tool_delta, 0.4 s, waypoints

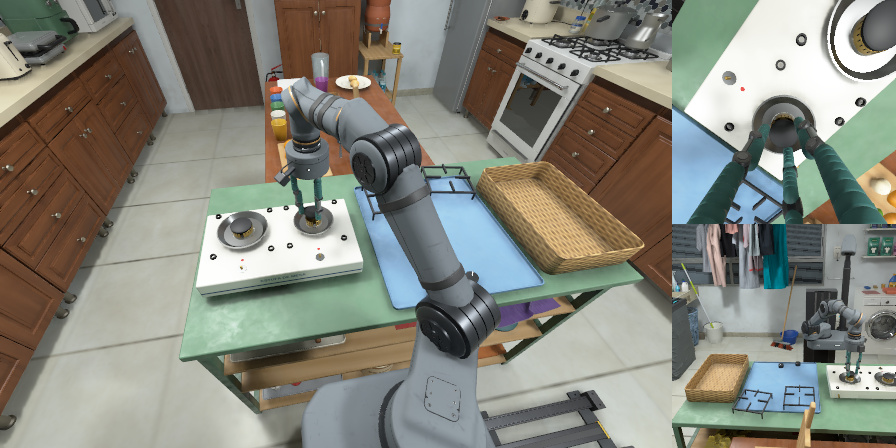R -66 545 566, 0 100 0, -100 0 -9, 44. Base. Head -10 47. Camera 667, 0 73 68, 100 0 0

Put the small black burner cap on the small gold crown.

R500499514500500500494 B500500500
